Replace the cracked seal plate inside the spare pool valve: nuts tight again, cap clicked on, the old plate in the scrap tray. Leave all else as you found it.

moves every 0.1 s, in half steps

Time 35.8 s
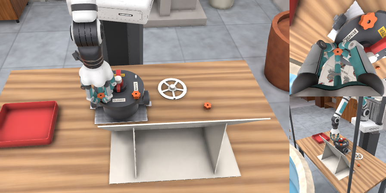C549 R464650379500600500600500496022t500482646i517494646m511515646r488516646l483494646e458507443

R499496502500394500500
R500496500500394500500
R499496502500404500500t500511494i487506492m491487491r510487491l515504491
R499496502500420500500t500501500i499500500m499500500r500499500l500500501
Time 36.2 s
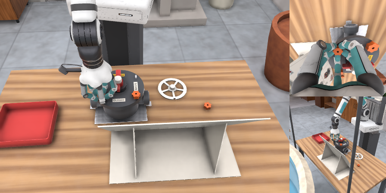C549 R464650379500600500576500565022t500482646i517494646m511515647r488516647l483494646e458508443

R501496503500446500500t500499500i501500500m500501500r499500500l499500500
R499494502r499500500
R499494502500508500500t500500499i500500499m500500499r500500499l500500499
R499492502500538500500t500500499i500500499m500500499r500501499l499500499
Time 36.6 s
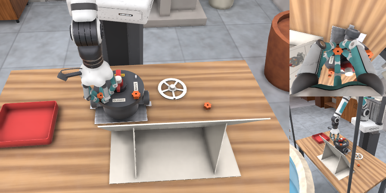C549 R464649379500600500560500580027t500479647i520493647m512518647r486517647l481494647e458507443

R500492504498564499500t500495499i504499499m503503499r498504499l495498499
R498494503500588500500t500493500i506499499m504505499r497505500l494498500
R498498503500602500500t500495500i506499499r498503500
R499500502500606500500i503499501m502502501
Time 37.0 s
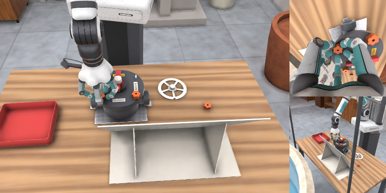C549 R464648379500600500595500532037t500474646i525492646m515521646r484521646l476492646e458507444

R499498502500606500500
R499498502500606500500i499500501
R498498503500606500500
R498498503500606500500
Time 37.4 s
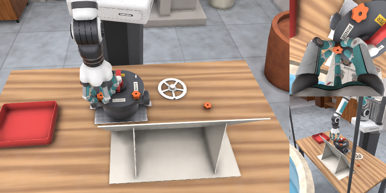C549 R464648379500600500590500456037t500474646i525491647m516522647r484521646l475492646e458507444

R499498502500606500500m499500499
R499498502498606499500
R498498503499606497500
R496498502501606498500
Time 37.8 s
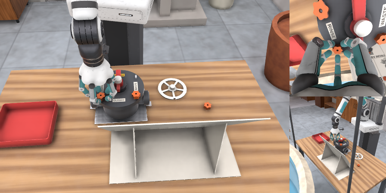C549 R464648379500600500533500406037t500474646i525491647m515522646r484521646l475492646e458507444

R497498501500606500500
R499500502500606500500
R500498504500606500500
R498498503500606500500
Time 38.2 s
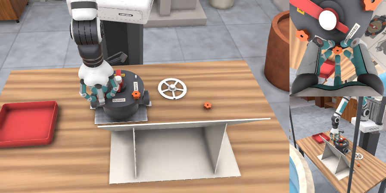C549 R464648379500600500457500410037t500474646i525491647m515522646r484521646l475492646e458507444

R499498502500606500500
R499498502498606499500
R499498502498606499500
R498498503500606500500
